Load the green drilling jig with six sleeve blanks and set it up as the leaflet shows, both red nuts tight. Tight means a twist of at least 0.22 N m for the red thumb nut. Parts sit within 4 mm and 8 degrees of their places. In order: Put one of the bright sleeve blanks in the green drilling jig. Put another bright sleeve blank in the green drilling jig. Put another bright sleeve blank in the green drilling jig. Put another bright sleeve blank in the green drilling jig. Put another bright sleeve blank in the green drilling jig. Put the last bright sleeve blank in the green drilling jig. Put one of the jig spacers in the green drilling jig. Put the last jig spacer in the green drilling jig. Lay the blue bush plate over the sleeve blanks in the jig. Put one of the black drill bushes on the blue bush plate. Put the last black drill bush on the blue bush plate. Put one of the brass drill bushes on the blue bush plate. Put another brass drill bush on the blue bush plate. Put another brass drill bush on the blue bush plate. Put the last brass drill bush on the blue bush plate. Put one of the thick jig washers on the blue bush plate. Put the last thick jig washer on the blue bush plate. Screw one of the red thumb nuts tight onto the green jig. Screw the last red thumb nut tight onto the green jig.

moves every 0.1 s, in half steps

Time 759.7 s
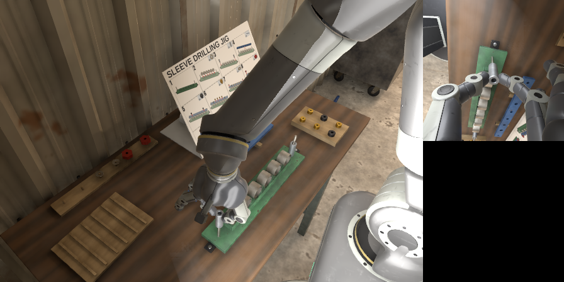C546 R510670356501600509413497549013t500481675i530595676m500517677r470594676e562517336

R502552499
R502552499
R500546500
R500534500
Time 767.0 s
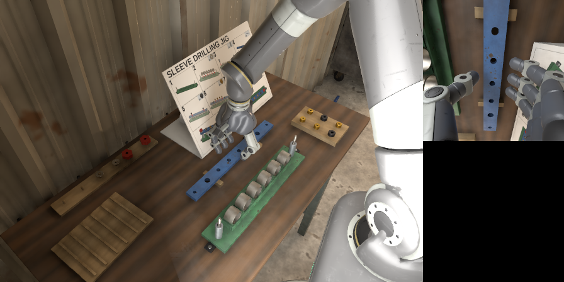C546 R523687425500600500424500565051t500462676i530536678m500536678r470536678e561538381

R500532500
R500526500
R500514500
hold
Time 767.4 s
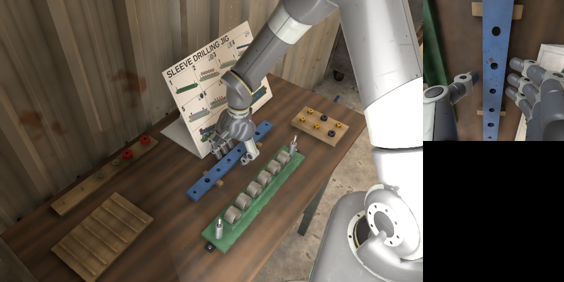C546 R523692425500600500424500565051t500462676i530536678m500536678r470536678e559541384

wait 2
Rt500508500i500492500m500492500r500492500
Rt500502500i500499500m500499500r500499500
Rt500509498i500495499m500496499r500495499
Rt500505500i500495500m500495500r500495500
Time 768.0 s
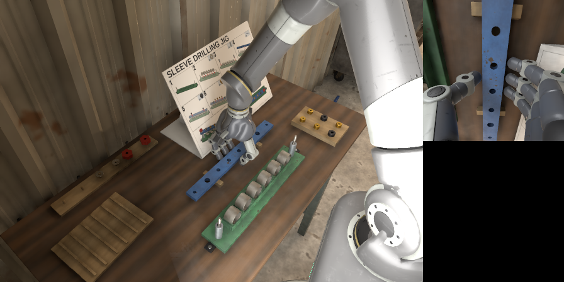C546 R523693425500600500424500565043t500466676i530533678m500533678r470532678e559541384

Ri500495500m500496500r500495500
Rt500500501m500496501
Rt500498500i500496500m500496500r500496500
Rt500507498i500497499m500497499r500496499
Rt500516495i500493498m500493498r500493498
Rt500524492i500491497m500491497r500490497
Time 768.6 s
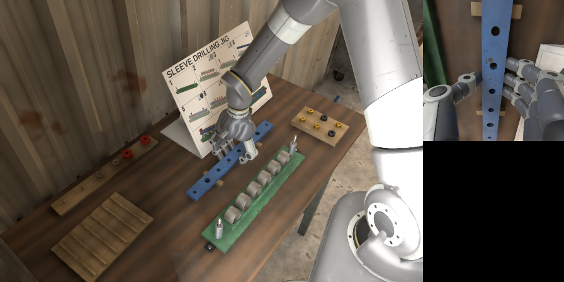C546 R523693425500600500424500565034t500470675i530527678m500527678r470527678e559541384

R501490497t500522492i500490497m500491497e511494498
R501470495i500489497m500489497r500489497
R510448482t500520493
R522430459m500490497
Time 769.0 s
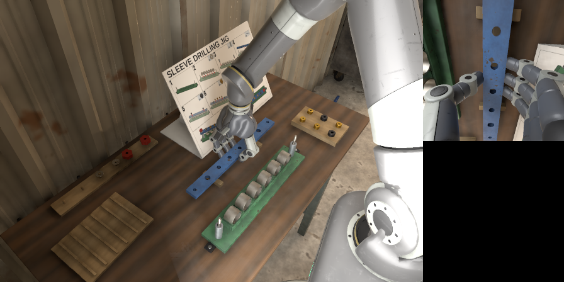C546 R524687423500600500424500565032t500472675i530527678m500527678r470527678e563537380

R529426439t500519493
R533432431500498500500
R536440427t500519494i500490497
R538446424
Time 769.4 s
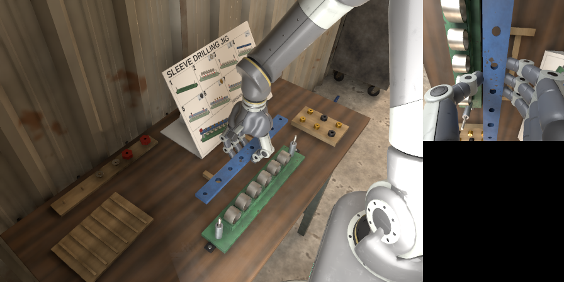C546 R531672408499600501423499564032t500472675i530527678m500527678r470527678e571524363

R536456425t500518494
R533470431
R524490451
R512514474
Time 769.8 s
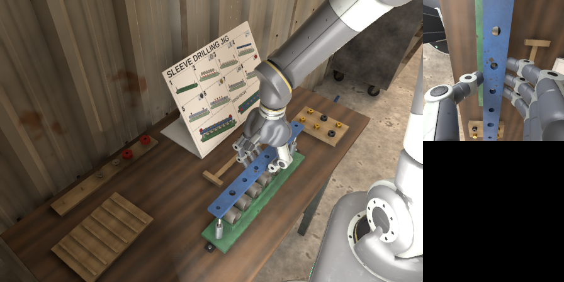C546 R539666394500600501423499564032t500471675i530527678m500527678r470527678e576517347

R505522490
hold
hold
R499496498
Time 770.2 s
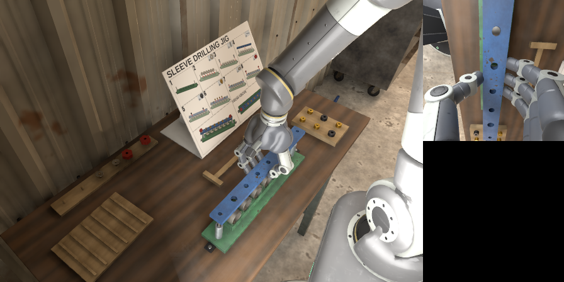C546 R540669392500600500423500564032t500471675i530527678m500527678r470527678e575518350

Rm500491498r500490497
R498500501
R500504500
R500508500
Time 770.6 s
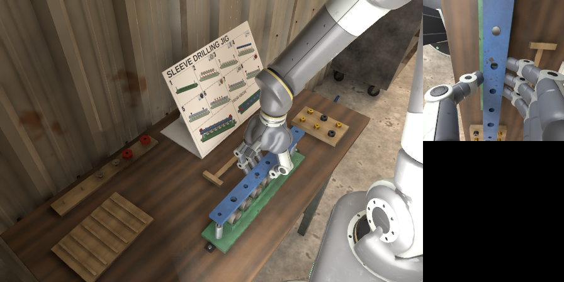C546 R539670393500600500423500564032t500471675i530527678m500527678r470527678e574518350

R500510500
R502514499
R502522499
R500530500
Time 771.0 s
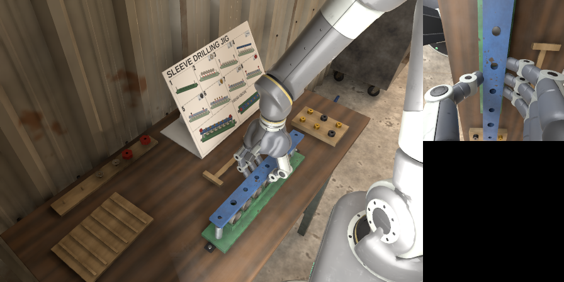C546 R540674392500600500423500564032t500471675i530527678m500527678r470527678e573520354

R500530500
R500520500t500517494
R499508498
hold
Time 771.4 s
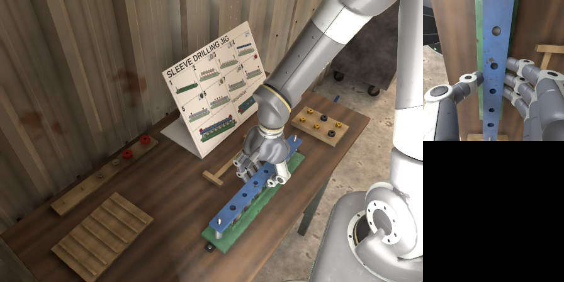C546 R539679393500600500423500564033t500471675i530527678m500527678r470527678e570522359

R502496499
hold
R500500500t500509498i500495499m500496499r500495499
Rt500499500i500499500m500499500r500499500
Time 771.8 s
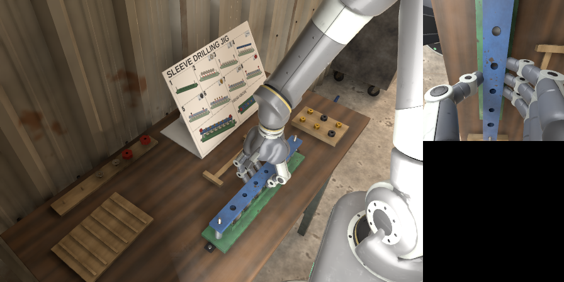C546 R540679393500600500423500564033t500471675i530527678m500527678r470527678e570522359

R500498500t500498500i500502500m500502500r500502500
Rt500498500i500503500m500503500r500503500
Rt500497500i500504500m500504500r500504500
Rt500493500i500507500m500507500r500507500
Rt500493500
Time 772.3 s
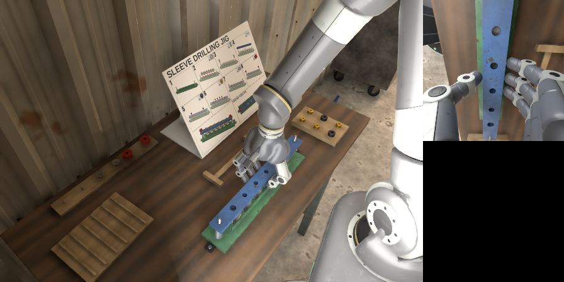C546 R540679393500600500423500564042t500467676i530532678m500532678r470532678e570522359

Ri500505500m500505500r500505500
hold
hold
hold
R500498500
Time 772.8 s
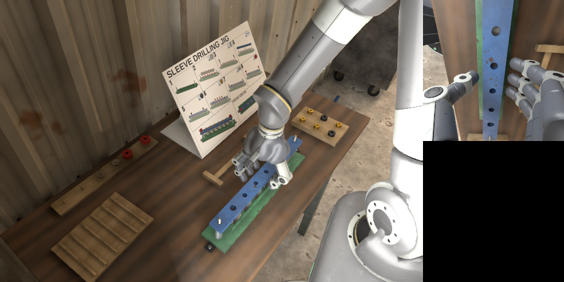C546 R540679393500600500423500564052t500461676i530536678m500536678r470536678e570522359

hold
hold
R500494500
R500484500
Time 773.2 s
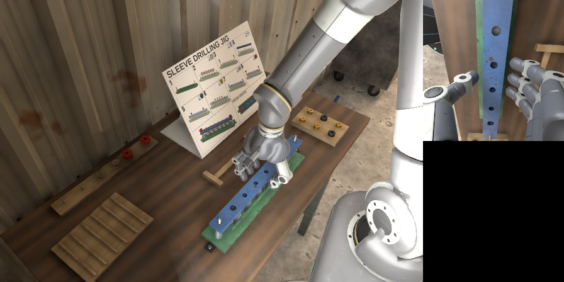C546 R540678393500600500423500564052t500461676i530536678m500536678r470536678e571522358

R499476498
R499474498
R500480500
hold
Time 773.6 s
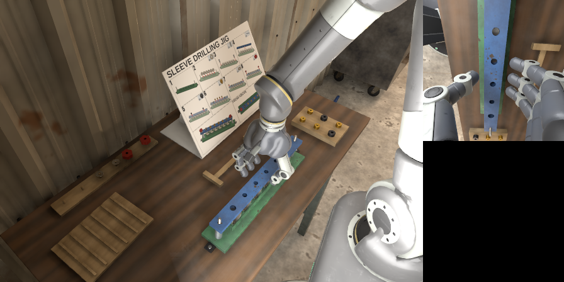C546 R540673392500600500423500564052t500461676i530536678m500536678r470536678e573519353

hold
hold
Rt500497501i500505501m500503501r500505501
Rt500486504i500521503m500516503r500520502
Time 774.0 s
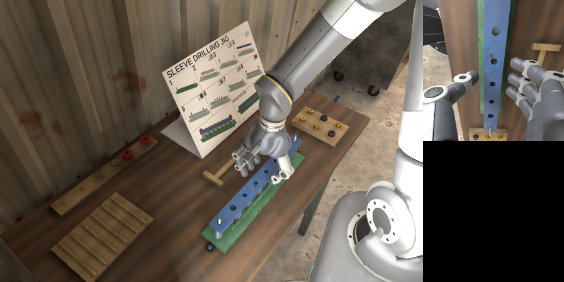C546 R539673392500600500423500564054t500460676i530539679m500538679r470539679e573519353

Rt500465505i500551500m500531504r500551500
Rt500451500i500568489m500546500r500568489
Rt500458497i500559482r500560482
Ri500541478m500525496r500542478
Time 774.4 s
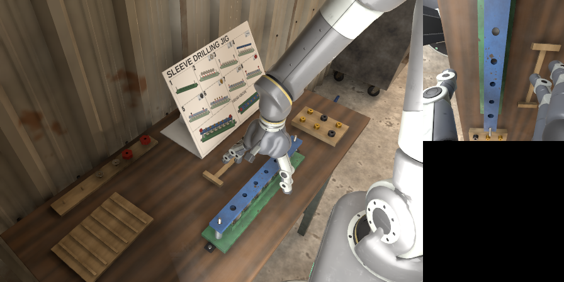C546 R539673392500600500423500564145t500415679i530608669m500583681r470608669e573519354

Rt500488496i500522485m500511497
Ri500513490r500511491
Rr500505496
R506492506500498500500t500507499i500501499m500493499
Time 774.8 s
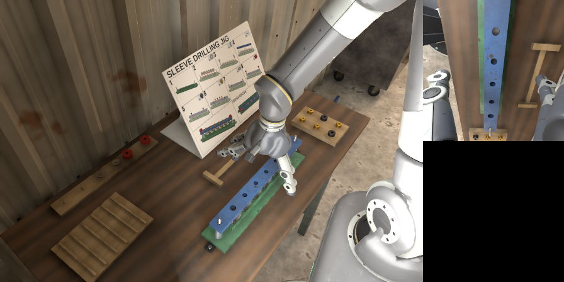C546 R540673392500600500423500564152t500408676i530623659m500590678r470624657e573519353

R515478517500496500500t500511500m500489500
R526474528500492500500m500489499
R535482539500490500500t500509499m500489499
R541492545500490500500t500507499m500489500
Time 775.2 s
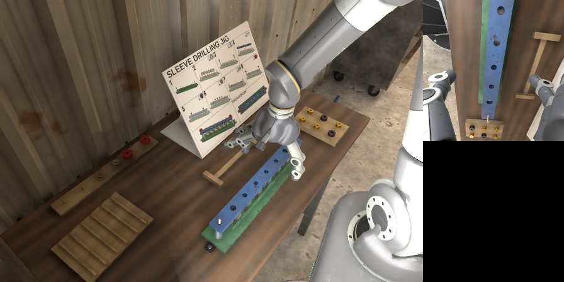C546 R546668400500600500419499558130t500421677i530623659m500575678r470625657e577518352

R543496549500488500500t500507499m500488500
R543498549500488500500t500506499m500488500
R542500547500488500500t500507500m500488500
R542502547500488500500t500508500m500488500e525510527
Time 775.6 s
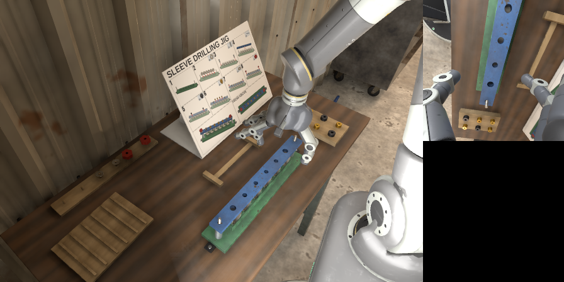C546 R555668411499600500414499550109t500428676i530623659m500561678r470625657e581520356

R542502547502488499500t500508500m500488500
R545504548502488499500t500509500m500488500
R544504546500488500500t500509500m500488495
R544504546500488500500t500510500m500488490
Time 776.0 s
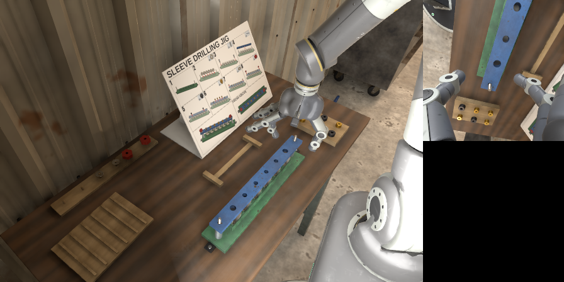C546 R565669421499600500409499542085t500437676i530623659m500545676r470625657e586522363

R546504545502488499500t500510500m500487484
R547506544502488499500t500510500m500488487
R546508542500486500500t500509500m500489492
R548510541499486498500t500511494m500496497
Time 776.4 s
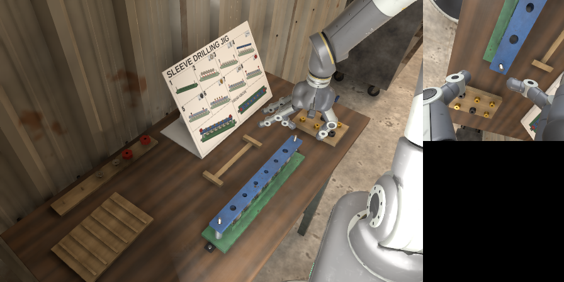C546 R575671432499600500405499532060t500448676i530623659m500531661r470625657e591526369

R550512540502486499500t500512490m500497499
R549514536502484499500t500512485m500497499
R552516532502484499500t500513486
R552518532500484500500t500510490
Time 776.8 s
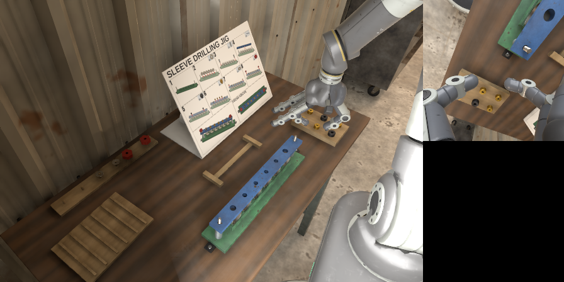C546 R587674440500600500402500520040t500464661i530623659m500528660r470625657e597530375

R552520532500482500500t500508495
R552522529502482499500t500501502i500502498m500498500
R551524527502482499500t500498504i500499500m500491496r500497502
R550528526502480499500t500500501i500502498m500499500r500499500
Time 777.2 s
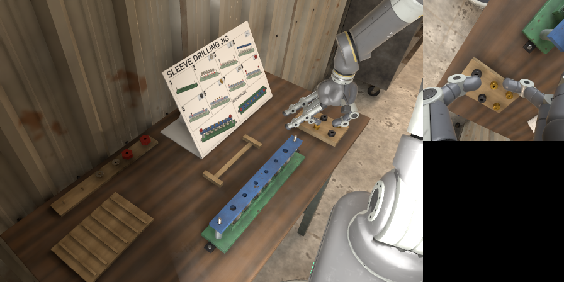C546 R598679447500600500400500505033t500467660i530620661m500523658r470623659e604536380

R551532523502478499500t500503499i500504496m500502501r500501499
R543536516500480500500t500504498i500505496
R529538510500484500500i500505496
R515530505502490499500i500504496m500501500
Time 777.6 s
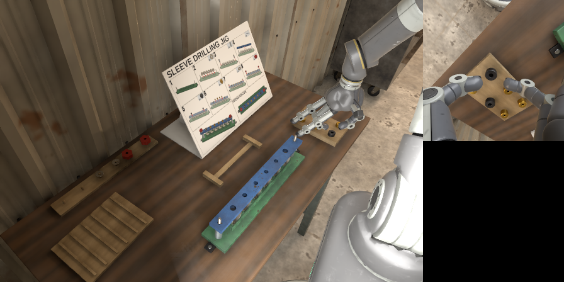C546 R607688450499600499400499491033t500470658i530624658m500527660r470625656e611543386

R505514501i500502498
hold
Ri500503497
hold
hold
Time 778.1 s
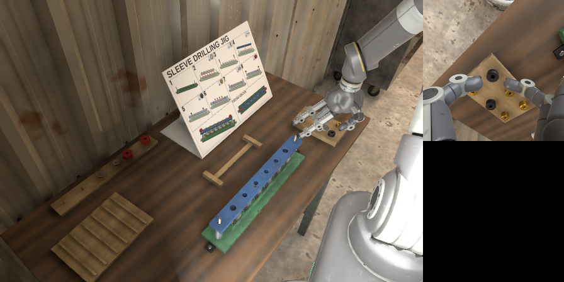C546 R607688450500600500400500490033t500470658i530622659m500527660r470625657e612544386

hold
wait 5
R500510500
R500522500
R501522502
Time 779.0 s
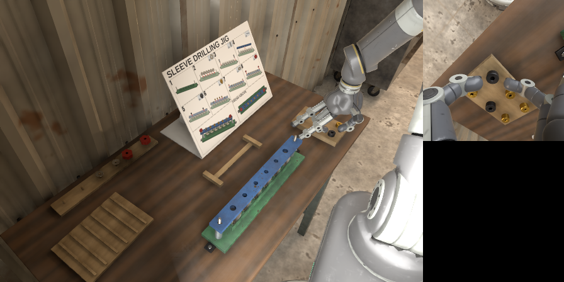C546 R607691450500600500400500490033t500470658i530622659m500527660r470625657e612545388

R500518500
R500516500e509512507
R500514500
hold
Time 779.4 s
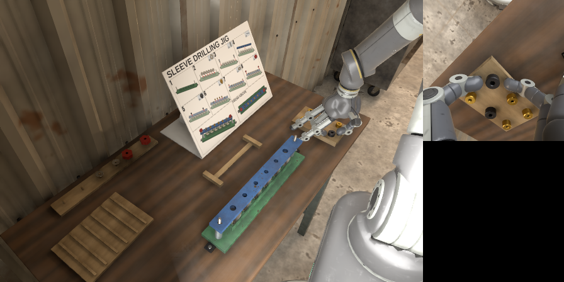C546 R607694450500600500400500490033t500471658i530622659m500527660r470625657e613547389

R499504498
hold
hold
Rt500505500i500503498m500496500
hold
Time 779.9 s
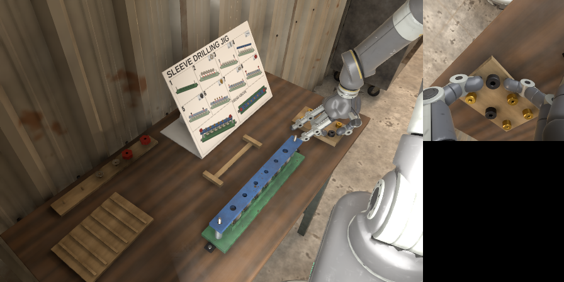C546 R607694450500600500400500490030t500472658i530623658m500526660r470625657e613547389

Rm500496500
Rt500503500m500496500
Rt500502500m500496500
Rt500502501m500496501
Rt500503501m500496501
Rt500504500m500501500
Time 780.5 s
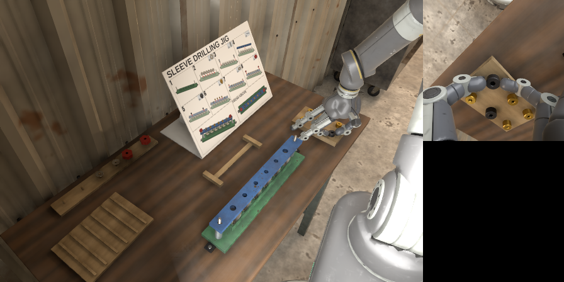C546 R607694450500600501400500490020t500476658i530625657m500520660r470625657e613547389

Rt500500499i500499501m500498499r500498501
Rt500501498i500494505m500495497r500494505
R497498499i500493506r500493506
R497486499t500502499i500492506r500492506
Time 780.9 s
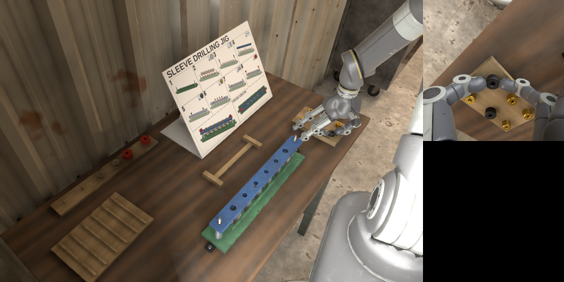C546 R607694450500600500400500490019t500476657i530619661m500519659r470620661e613547389

R499476498t500503499i500492506m500496499r500492506
R499470498i500492506r500492506
R489456493500508500500i500492505m500496499r500492505
R472436484498518501500i500492505r500492505
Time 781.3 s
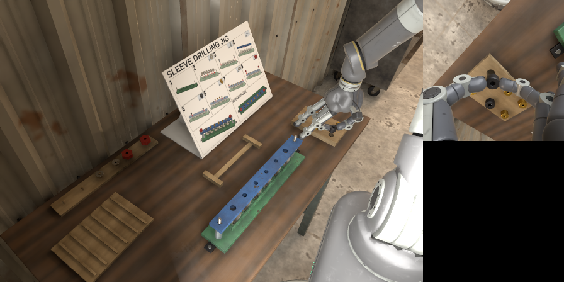C546 R605685449500600500400500495019t500476657i530610668m500519659r470610668e611543385

R453426472498526501500t500503499i500492505m500495498r500492505
R441430461498530501500i500492505r500492505
R432444450498528501500i500492504r500492504
R426462439498522501500i500493504r500493503
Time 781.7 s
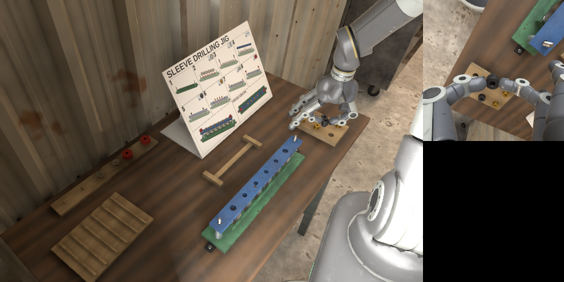C546 R591671439499600500401499516019t500476657i530600673m500519659r470600674e602531374

R422476432498516501500
R423486430498514501500
R425492429500512500500
R424496427500510500500
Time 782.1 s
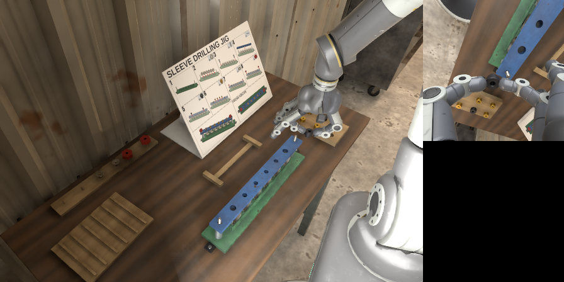C546 R574668423499600501404499526019t500476657i530597675m500519659r470597675e592523363

R423498425498508501500
R424498427498508501500
R425498429498510501500
R425498429498510501500
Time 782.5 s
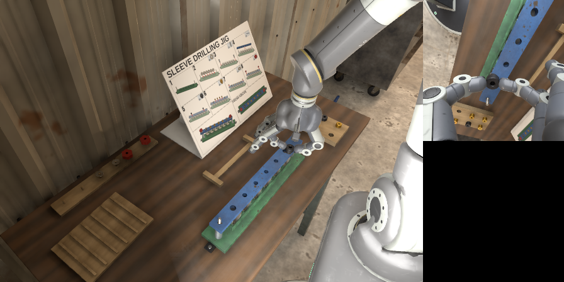C546 R557668406500600501406499534019t500476657i530597675m500519659r470597675e584519355

R424498427498508501500
R424498427498508501500
R424500427498510501500
R425500429500510500500
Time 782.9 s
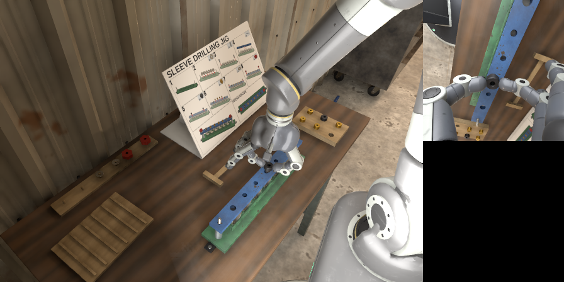C546 R541668389500600501409500541019t500476657i530597675m500519659r470597675e577517347

R425500429500508500500
R424502427498508501500
R427508429498510501500e474504504
R433516435498510501500
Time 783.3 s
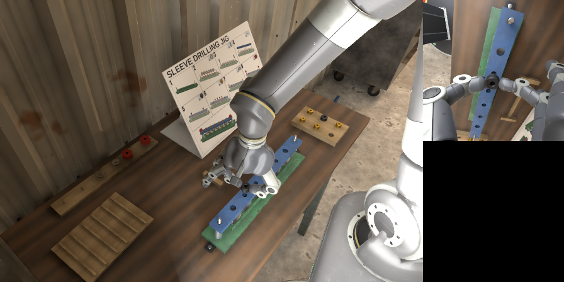C546 R524669373501600501412500547019t500476657i530597675m500519659r470597675e571517344

R448524452
R472532473499502503500
R489528490499502503500
R498514497
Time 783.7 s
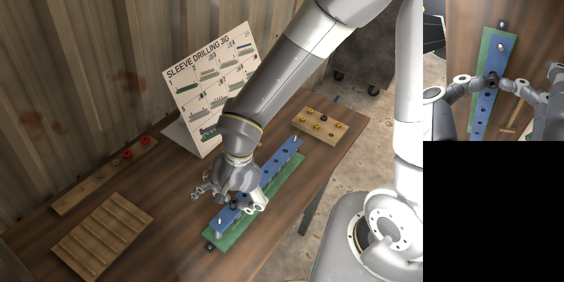C546 R519675367500600500413500549019t500476657i530597675m500519659r470597675e564520349

hold
hold
hold
R501504502
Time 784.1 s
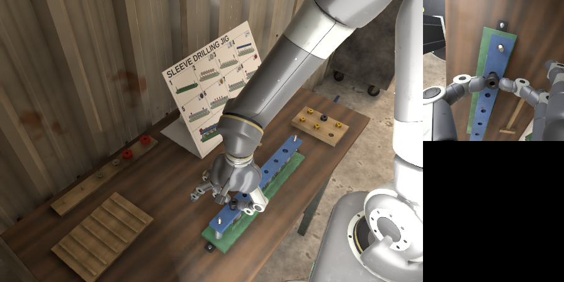C546 R519675367500600500413499549019t500476657i530597675m500519659r470597675e564520349

R500508500
R500510500
R500512500
R500514500
